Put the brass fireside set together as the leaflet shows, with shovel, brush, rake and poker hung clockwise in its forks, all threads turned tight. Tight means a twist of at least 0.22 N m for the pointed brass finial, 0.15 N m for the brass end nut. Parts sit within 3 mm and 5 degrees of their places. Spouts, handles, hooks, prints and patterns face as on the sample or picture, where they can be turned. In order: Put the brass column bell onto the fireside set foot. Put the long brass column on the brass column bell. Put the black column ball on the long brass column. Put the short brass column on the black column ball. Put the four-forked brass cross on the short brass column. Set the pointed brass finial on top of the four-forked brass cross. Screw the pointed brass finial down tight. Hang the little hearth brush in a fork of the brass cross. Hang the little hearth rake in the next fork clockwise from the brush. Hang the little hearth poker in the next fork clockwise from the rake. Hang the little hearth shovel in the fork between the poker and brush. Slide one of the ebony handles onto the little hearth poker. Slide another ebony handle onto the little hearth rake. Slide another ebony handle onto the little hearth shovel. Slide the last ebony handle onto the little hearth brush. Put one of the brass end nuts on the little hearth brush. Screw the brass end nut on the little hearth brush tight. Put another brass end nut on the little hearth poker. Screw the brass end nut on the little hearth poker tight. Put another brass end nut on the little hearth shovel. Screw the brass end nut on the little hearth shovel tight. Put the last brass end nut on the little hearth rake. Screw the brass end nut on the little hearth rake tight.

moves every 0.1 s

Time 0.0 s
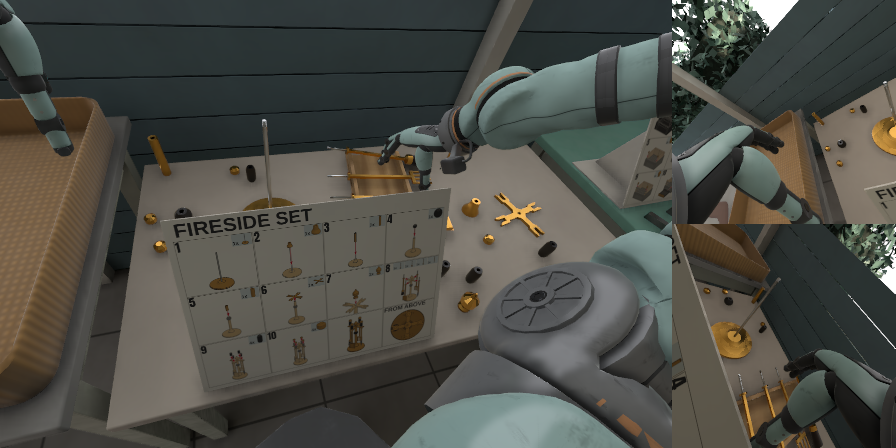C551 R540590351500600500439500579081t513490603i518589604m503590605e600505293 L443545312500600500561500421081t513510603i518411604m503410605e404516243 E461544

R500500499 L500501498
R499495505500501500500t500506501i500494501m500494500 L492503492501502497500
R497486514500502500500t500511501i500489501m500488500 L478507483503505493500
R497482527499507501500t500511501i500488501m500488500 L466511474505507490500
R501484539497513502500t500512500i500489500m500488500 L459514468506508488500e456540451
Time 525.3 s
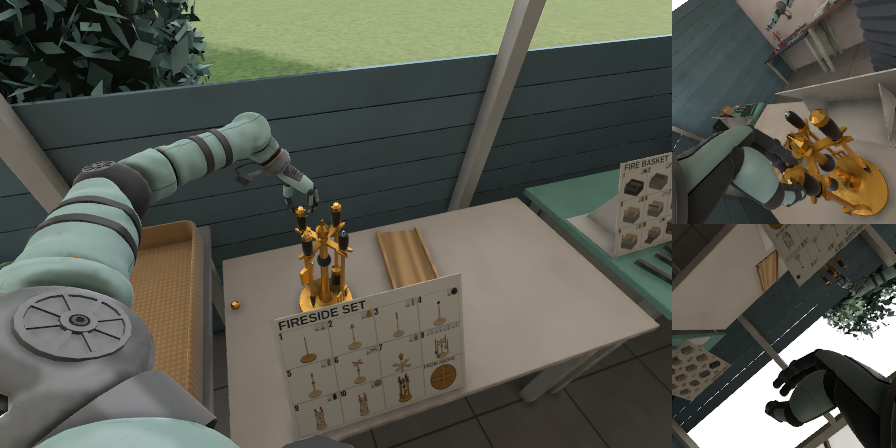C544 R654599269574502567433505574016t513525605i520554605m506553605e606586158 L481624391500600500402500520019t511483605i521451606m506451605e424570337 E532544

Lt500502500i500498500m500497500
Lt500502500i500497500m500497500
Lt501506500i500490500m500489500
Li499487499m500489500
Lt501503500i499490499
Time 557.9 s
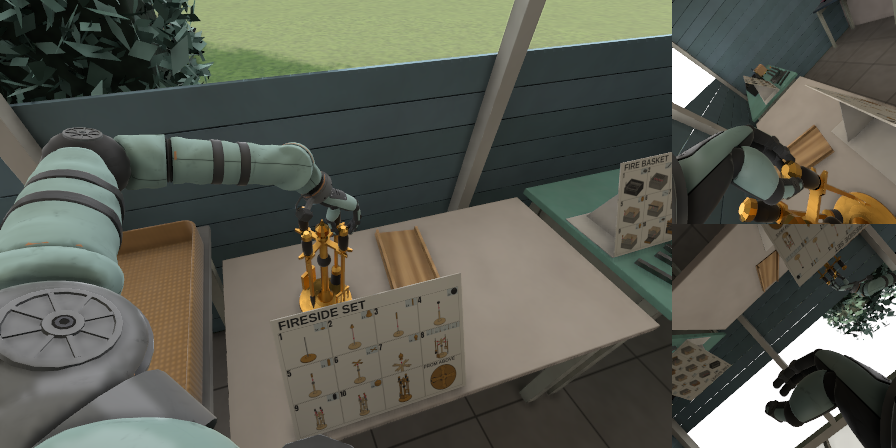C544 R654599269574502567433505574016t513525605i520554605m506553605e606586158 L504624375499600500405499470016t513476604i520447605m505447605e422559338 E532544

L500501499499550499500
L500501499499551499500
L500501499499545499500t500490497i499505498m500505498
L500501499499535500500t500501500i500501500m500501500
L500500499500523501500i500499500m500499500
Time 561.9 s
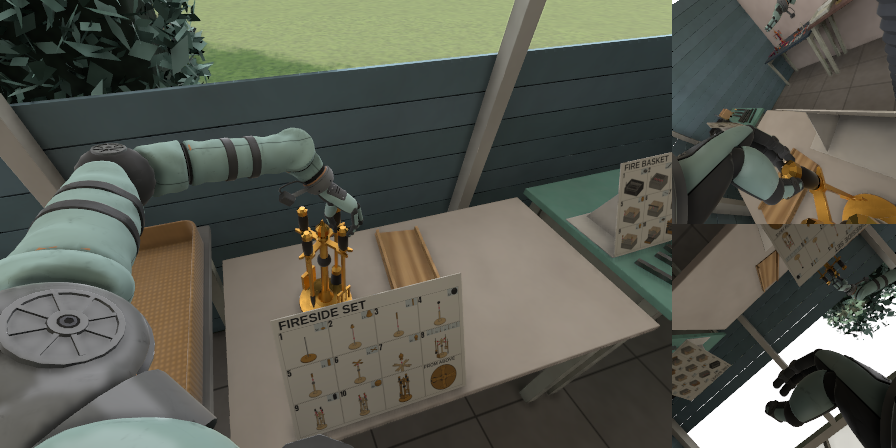C544 R655598269574501567433505574016t513525605i520554605m506553605e606586158 L504624375500600500404500529016t513476604i520446605m505448605e429565339 E532544

L500500499500540500500t500501500i500501500m500501500
L500501499500526500500i500499500m500499500
L500501499500512501500t500501500i500498500m500498500
L499501499500497501500t500501500i500498500m500497500
L498501500500484501500t500502500i500497500m500497500
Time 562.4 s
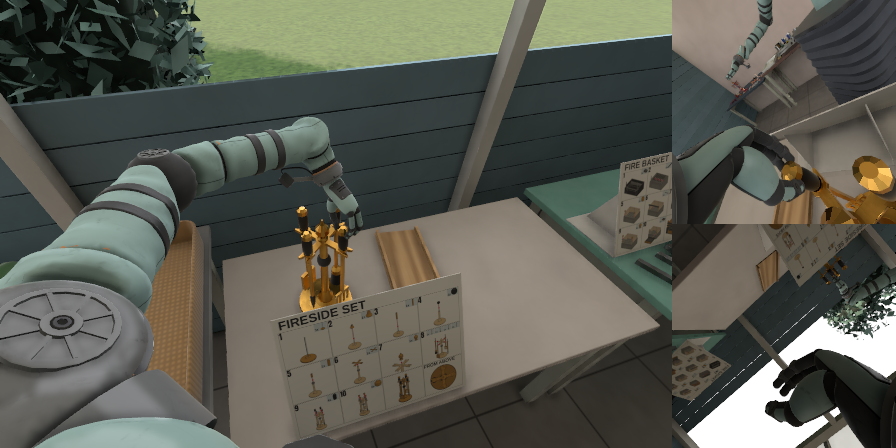C544 R654599269574502567433505574016t513525605i520554605m506553605e606586158 L505624375500600499422500562021t513478605i520444606m505445605e438568342 E532544

L498501500501471500500t500506500i500494500m500492500
L499501499501459500500
L499500499500451500500m501495500
L499500499500449500500
L500501499501450500500
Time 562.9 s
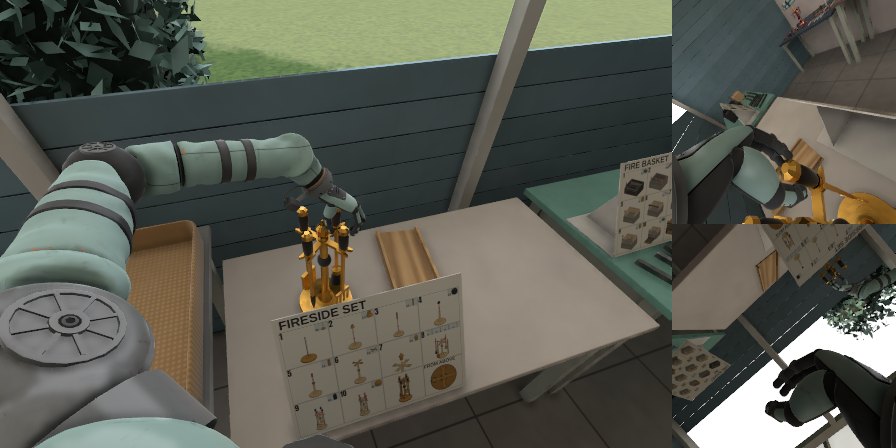C544 R655598269574501567433505574016t513525605i520554605m506553605e606586158 L504624375498600499400498500033t513484605i520438606m505438605e423562337 E532544

L500501499501454499500
L501500498500455499500
L500500499500453500500
L500500501501450500500t499495500i500505500m500504500
L500500502501448499500t499494500i500506500m500505500
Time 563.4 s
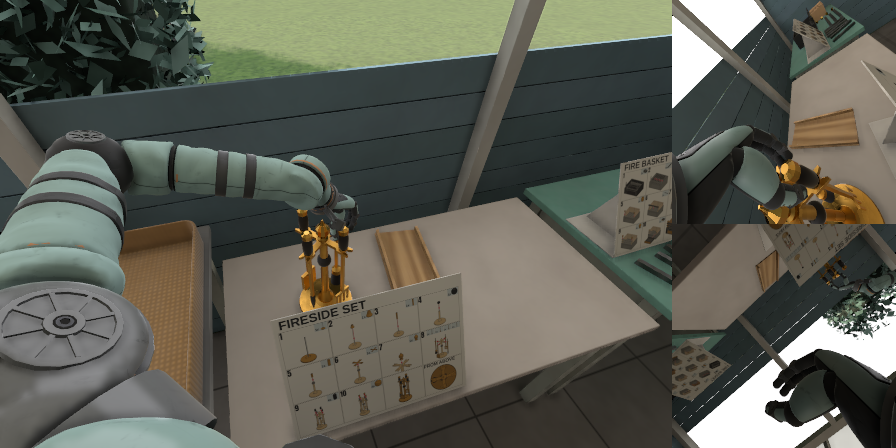C544 R655598269574501567433505574016t513525605i520554605m506553605e606586158 L504624374499600499445498417032t513483605i520439606m506438605e423559338 E532544

L500500501501451500500i500506500m500505500e526508510
L500500500501462501500t500495500i500507500m500505500
L500501500501474501500t500495500i500507500m500505500
L499501500501486501500i500502499m500505500
Lt501498499i500503499m500501500
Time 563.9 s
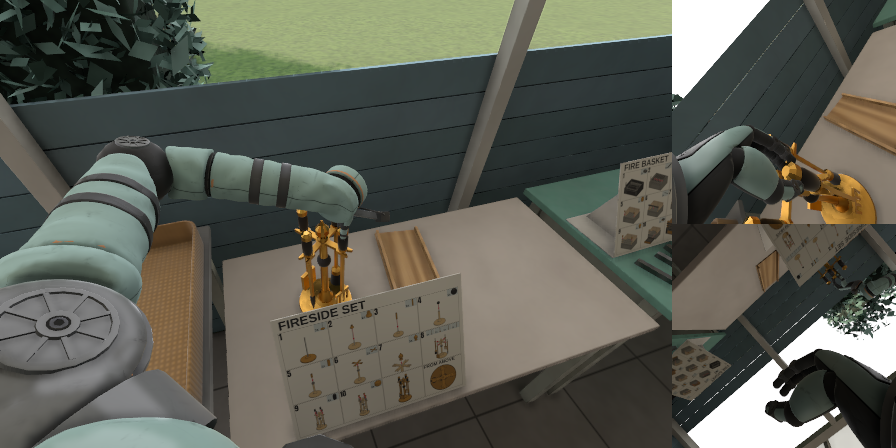C544 R654599269574502567433505574016t513525605i520554605m506553605e606586158 L504624375500600500503500400019t512478605i520447606m506445606e433563341 E532544

Lt502490497i499506498m500504498
Lt502484495i498509497m499506497
hold
Li498509498
Lm500506498
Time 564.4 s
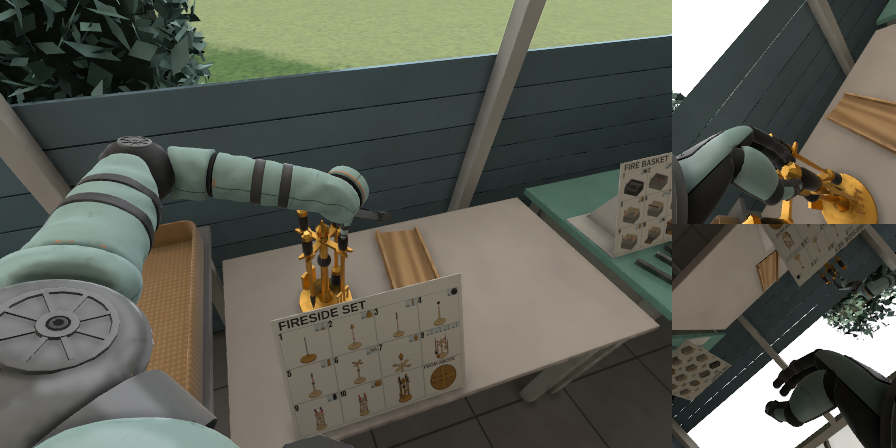C544 R654599269574502567433505574016t513525605i520554605m506553605e606586158 L504624375499600500503500400017t512476604i520447605m505446605e433563341 E532544

L499501499500502500500
L500501499499511499500i499509497
L500501499499522499500
L499501499500535499500t501485496
L499501499500546500500t501483495i498510497m500507497
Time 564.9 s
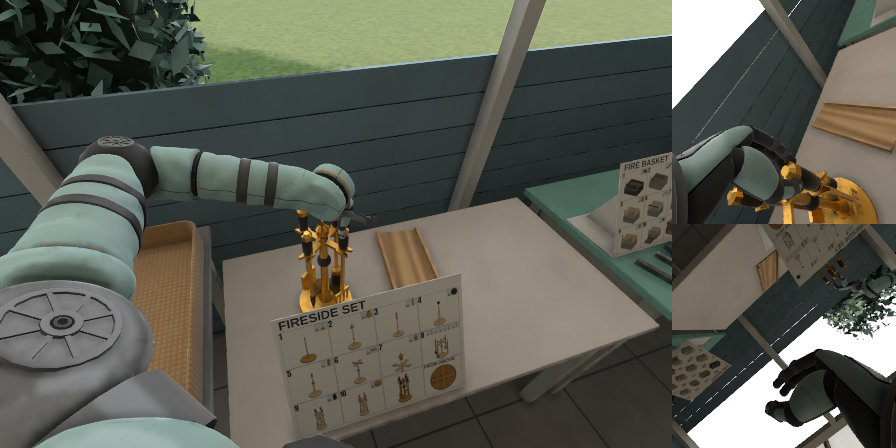C544 R654599269574502567433505574016t513525605i520554605m506553605e606586158 L505624375500600499471499404017t513476604i521448606m505446605e426562339 E532544

L498501499499551500500t501481494m500508497
L498501499499551499500t501480493i498511496m500509496
L499501500500548499500t501481493
L499501501500545499500
L499501501500546499500
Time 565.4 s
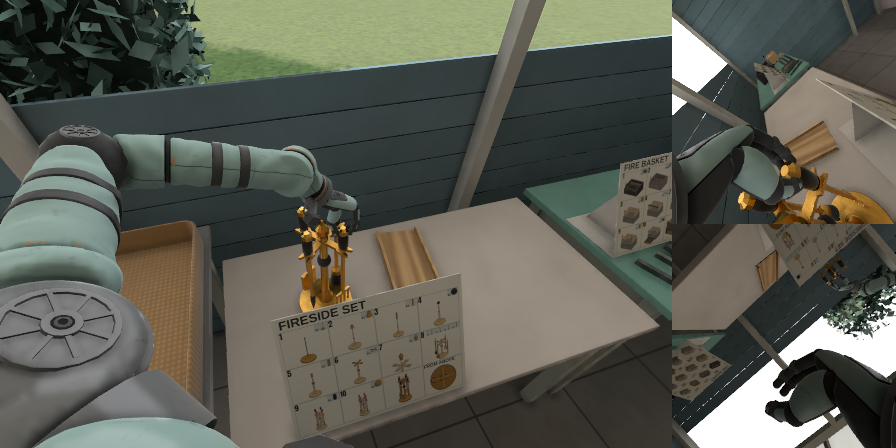C544 R654599269574501567433505574016t513525605i520554605m506553605e606586158 L505624374499600499407499464016t513475604i521448606m505446605e421557337 E532544

L499501500500549499500
L499501499500551499500
L500501500499551499500t501483495i498510497m500508497
L500500500499544499500t500492498i499504499m500504499
L500500499500533500500t500501500i500499500m500499500
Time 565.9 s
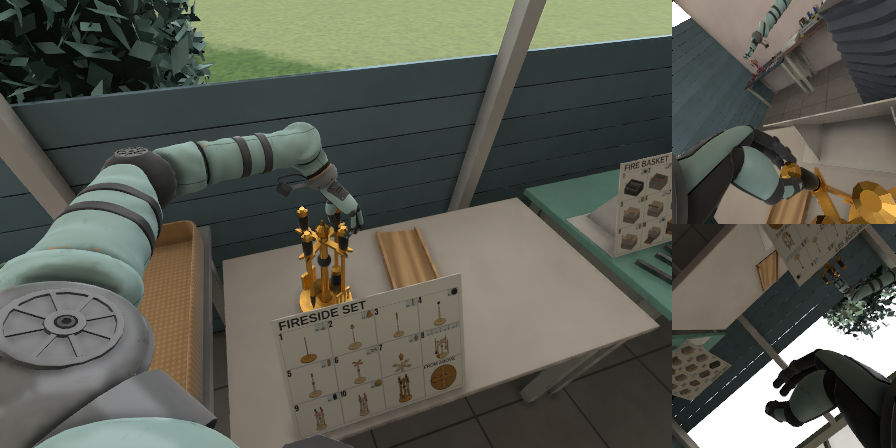C544 R654599269574502567433505574016t513525605i520554605m506553605e606586158 L504624374501600499414501551016t513476604i521448606m505446605e434567341 E532544

L500500499500520500500i500499500
Lt500501500i500498500m500498500
L499501499500494501500t499502500i500498500m500498500
L499501500500482501500t499504500i500496500m500496500e483493497
L499501500501468500500t499507500i499491500m500493500
